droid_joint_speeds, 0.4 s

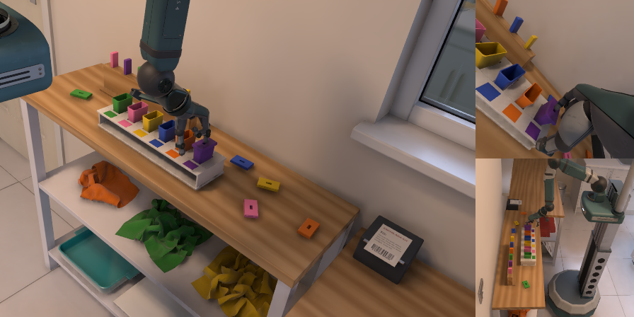R joints 11 66 121 -46 -13, 490 -76 116, 3 -14 -99, 100 -2 3, 43, tips 15 7 124, 14 87 125, 6 43 74. Torso joints 936. Camera -194 -680 737, 67 46 -58, 64 -75 15

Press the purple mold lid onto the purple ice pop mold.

[0.00, 0.02, -0.02, 0.00, 0.00, 0.56, 0.000, 0.000, 0.000, 0.003, -0.003, 0.000, 0.000, 0.000, 0.000, -0.001]
